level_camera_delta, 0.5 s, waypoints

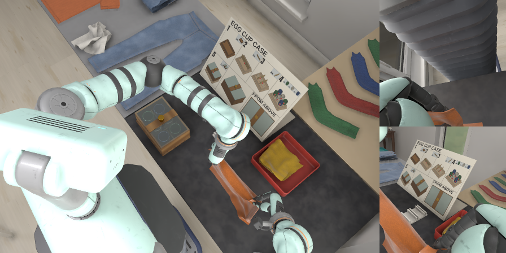R 193 965 219, -51 82 26, 51 5 86, 0, tips 9 35 105, 17 40 105, 3 44 108. L 78 964 375, 6 89 45, 32 -44 84, 0, tips 10 -38 102, 18 -43 105, 3 -47 105. Base. Camera 1228, 0 90 43, 100 0 0

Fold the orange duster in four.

R500500500500500500501t506522492i500488495m501490494 L500500500t505489496i499509496m501506498 B500500500
